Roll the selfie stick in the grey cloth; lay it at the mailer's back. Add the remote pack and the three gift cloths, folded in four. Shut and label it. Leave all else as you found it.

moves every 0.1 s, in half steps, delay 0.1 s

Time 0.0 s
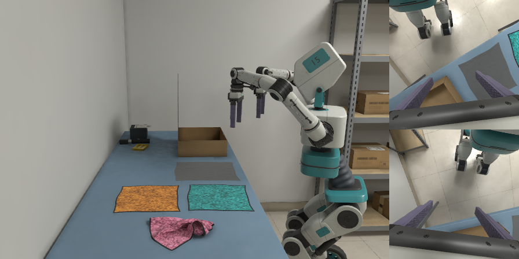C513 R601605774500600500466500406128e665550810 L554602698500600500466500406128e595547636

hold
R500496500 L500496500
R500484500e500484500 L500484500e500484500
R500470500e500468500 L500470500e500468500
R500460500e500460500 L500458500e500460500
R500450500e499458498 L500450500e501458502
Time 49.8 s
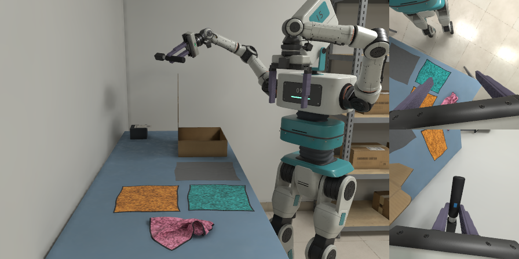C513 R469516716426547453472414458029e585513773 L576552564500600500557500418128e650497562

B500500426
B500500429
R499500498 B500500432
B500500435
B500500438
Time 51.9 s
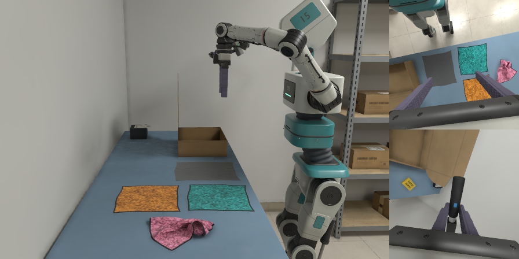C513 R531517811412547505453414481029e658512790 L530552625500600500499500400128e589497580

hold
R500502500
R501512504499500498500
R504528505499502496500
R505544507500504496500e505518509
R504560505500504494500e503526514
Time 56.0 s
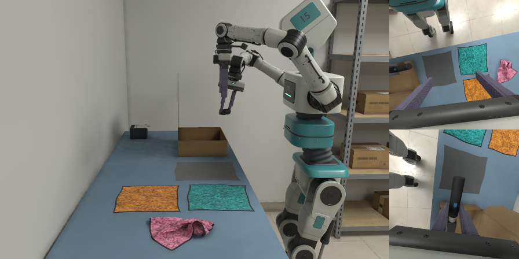C513 R539586697479598499402479496029e582517767 L530552625500600500499500400128e589498580

hold
hold
R500504500 L500504500
R500516500e499518498 L500518500e503514501
R500532500e500534500 L500534500e503532503
R500546500e500544500 L500544500e500542500
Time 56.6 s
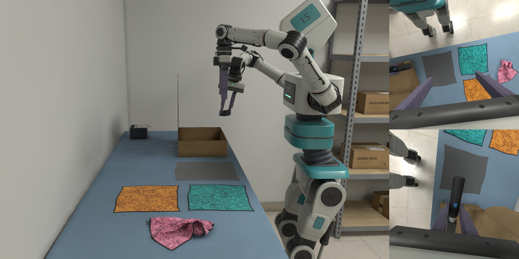C513 R539590697479598499402479496029e582521767 L530556625500600500499500400128e589501580

R500550500e498544501 L500548500e499544496
R501546502e498542501 L500546500e499542498
R501540502e500540500 L500542500e500540500
R500536500e499538498 L500538500e500540500
R500538500e499538498 L500538500e500540500
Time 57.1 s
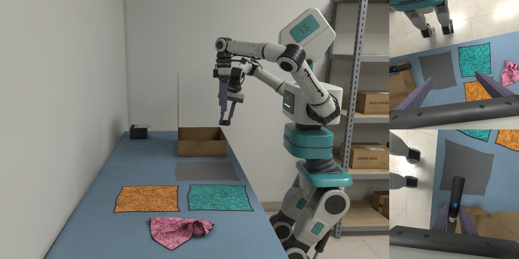C513 R539603697479598499402479496029e581533768 L530569625500600500499500400128e589513580

R500536500e499538498 L500536500e501538502
R500526500e501534497 L500526500e501536504
Re501518497 L500510500e501520504
hold
hold
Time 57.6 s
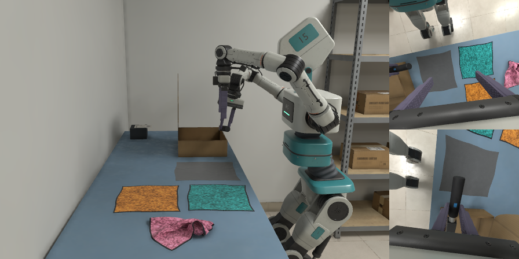C513 R539608697479598499402479496029e582539767 L530574625500600500499500400128e589520580

hold
hold
R496504489502502499500 L503510490500492500496
R490506474504502499500 L505520479500484500488
R485510461508500497500 L507530468500474500500
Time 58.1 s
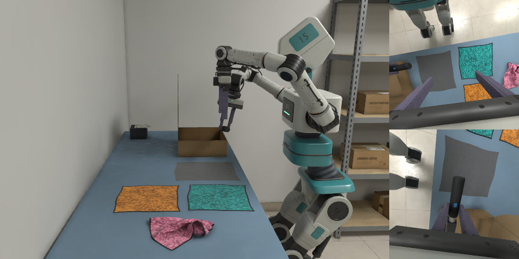C513 R538609694480598500402480496029e579539764 L531576623500600500505500400117e590520578

R483514453507500495500 L509536460500466500491
R480518452507502495500 L511540460500464500500e510520458
R480520452508502497500 L510540462500466500492e504530454
R483524453508500497500 L510540462502466499500e506526457
R482524456508500497500 L510538464502464499492e509524460
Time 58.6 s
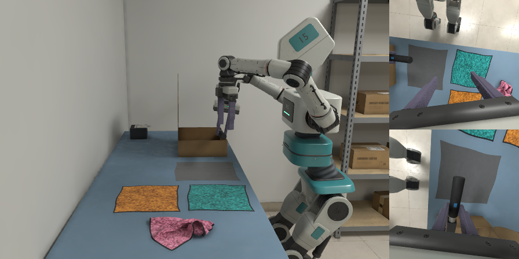C513 R533614681485598508401485496029e571540745 L533587612500600500538500407100e593525567

R483524459507502495500 L511538466500464500500e507528461
R484526463507502495500 L511540466499464498492e505530462
R485528465508500497500 L511540466499464498500e509526467
R486528467508500497500 L510538469500464500492e510526469
R488530468508500497500 L510538471500466500500e509532467
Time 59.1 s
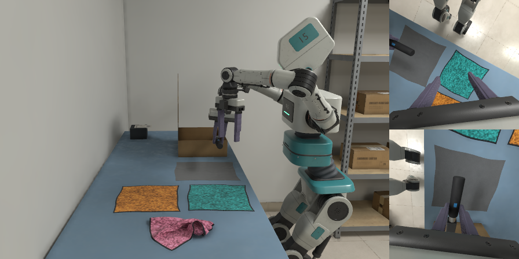C513 R528622671489598516401490496029e566545728 L536598603500600500568500426076e595533557

R487530471508500497500 L511540472500466500493e507534468
R488532473505502496500 L511540472500464500500e509528473
R487534475505502496500 L511540472500464500493e510526475
R487538477 L512540474500464500500e512528474
R487542475 L512542474500464500494e512532474
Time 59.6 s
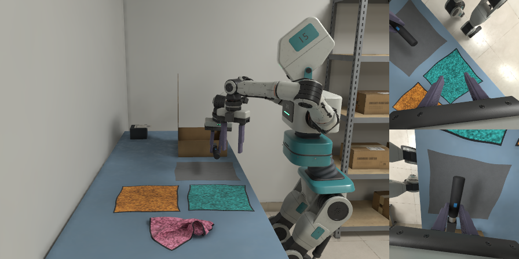C513 R525632663493597521400494497029e564553714 L539609595500600500589500454062e598541548

R487546477 L514542476499466498500e510536475
R489546481 L513540478500466500494e509536478
R493544486 L511536483500464500500e510528481
R497542492 L510532488500466500496e508516488
R499536496 L508526493500472500500
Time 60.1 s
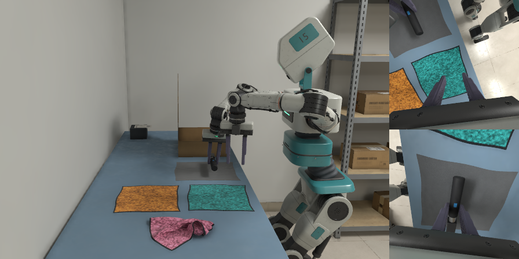C513 R522644659493597521400493496029e564562708 L542620590500600500599500486046e601549543

R499530498 L508520497500478500500
R500522500 L506514498500484500500
R500514500 L504508499500488500500
R500506500 Le499508498
L502500499500498500500
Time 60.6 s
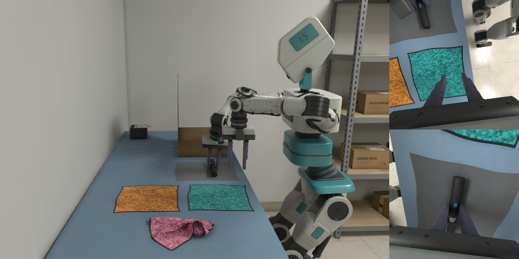C513 R522650659493598521400493496029e563565708 L544623589500600500600500500046e602551542

L500500500
hold
hold
hold
R500500500500500500513
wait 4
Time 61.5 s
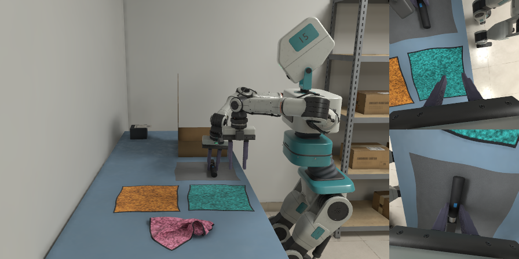C513 R522650659493598521400493496042e563565708 L544623589500600500600500501046e602552542

hold
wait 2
R500480500 L501500502
R501458502 L501502504500500500497
R503444501 L502506512
R508444504 L503512520
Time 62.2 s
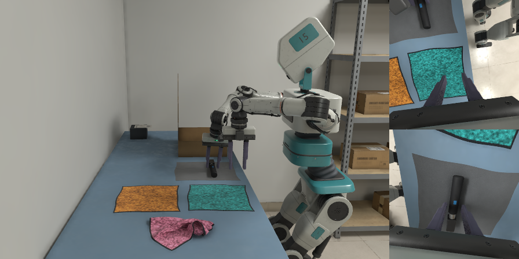C513 R522644659492597521400493496042e564561709 L544624590500600500600500501046e601551542

R516464515492500496500 L502518535
R525488533485500495500 L503524554504498499500
R537500559483500494500 L505530577506496500500
R548500578482500492500 L505538590504496500500
R551500579480498492500e514486629 L506540592504498500500e448490543
